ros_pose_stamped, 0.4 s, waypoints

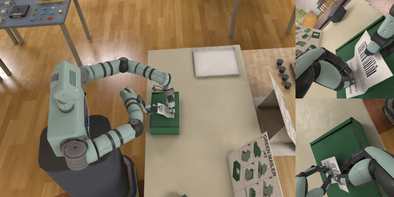R 479 116 129, 99 -4 -16, -16 -38 -91, 3, tips 13 31 105, 18 47 105, 4 47 105. L 552 102 98, 0 0 -100, -13 99 0, 8, tips 13 -29 104, 18 -49 105, 4 -50 105. Base. Camera 425 -829 1519, 0 59 -80, 98 -15 -11
right_pose: {position: {x: 0.4789, y: 0.1162, z: 0.1287}, orientation: {x: -0.624, y: 0.435, z: -0.546, w: 0.351}}
right_gripper: {position: 0.0032}
right_thumb: {thumb_x: 0.0129, thumb_y: 0.0315, thumb_z: 0.1046}
right_index: {index_x: 0.0177, index_y: 0.0472, index_z: 0.1053}
right_middle: {middle_x: 0.0037, middle_y: 0.0474, middle_z: 0.1054}
left_pose: {position: {x: 0.5518, y: 0.1022, z: 0.0976}, orientation: {x: 0.066, y: -0.998, z: -0.002, w: 0.000}}
left_gripper: {position: 0.0083}
left_thumb: {thumb_x: 0.0126, thumb_y: -0.0287, thumb_z: 0.1044}
left_index: {index_x: 0.0181, index_y: -0.0493, index_z: 0.1051}
left_middle: {middle_x: 0.0037, middle_y: -0.0498, middle_z: 0.1051}
base: {forward: 0.0000, left: 0.0000, turn_left: 0.000}

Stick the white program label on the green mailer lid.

right_pose: {position: {x: 0.4790, y: 0.1163, z: 0.1288}, orientation: {x: -0.624, y: 0.434, z: -0.546, w: 0.351}}
right_gripper: {position: 0.0026}
right_thumb: {thumb_x: 0.0128, thumb_y: 0.0318, thumb_z: 0.1045}
right_index: {index_x: 0.0177, index_y: 0.0465, index_z: 0.1050}
right_middle: {middle_x: 0.0038, middle_y: 0.0474, middle_z: 0.1054}
left_pose: {position: {x: 0.5520, y: 0.1020, z: 0.0916}, orientation: {x: 0.066, y: -0.998, z: -0.002, w: 0.000}}
left_thumb: {thumb_x: 0.0122, thumb_y: -0.0288, thumb_z: 0.1040}
left_index: {index_x: 0.0182, index_y: -0.0495, index_z: 0.1052}
left_middle: {middle_x: 0.0037, middle_y: -0.0500, middle_z: 0.1052}
base: {forward: 0.0000, left: -0.0002, turn_left: 0.000}
